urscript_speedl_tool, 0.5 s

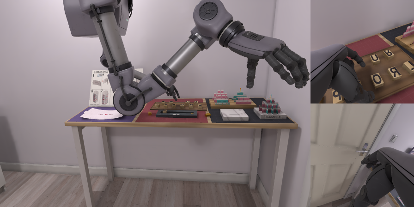R 277 107 479, 32 95 -2, 62 -23 -75, 96, tips 15 -12 123, 26 105 124, 5 106 125, -16 106 122, -40 102 103. L 127 383 1360, 42 89 -16, -25 -6 -97, 40, tips 15 -9 124, 24 -84 126, 5 -44 74, -11 -40 66, -27 -38 59. Base. Camera 462, -2 29 96, 100 6 0

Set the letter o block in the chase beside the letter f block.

speedl(in_tool([0.000, 0.000, 0.000, 0.00, 0.00, 0.00]), a=5) # right
rq_move(0) # right
set_thumb([0.000, 0.000, 0.000]) # right
set_index([0.000, 0.000, 0.000]) # right
set_middle([0.000, 0.000, 0.000]) # right
set_ring([0.000, 0.000, 0.000]) # right
set_little([0.000, 0.000, 0.000]) # right
speedl(in_tool([0.006, -0.011, 0.040, 0.11, 0.09, -0.25]), a=5) # left
rq_move(149) # left
set_thumb([0.000, 0.000, 0.000]) # left
set_index([0.000, 0.000, 0.000]) # left
set_middle([0.000, 0.000, 0.000]) # left
set_ring([0.000, 0.000, 0.000]) # left
set_little([0.000, 0.000, 0.000]) # left
set_base([0.000, 0.000, 0.000])
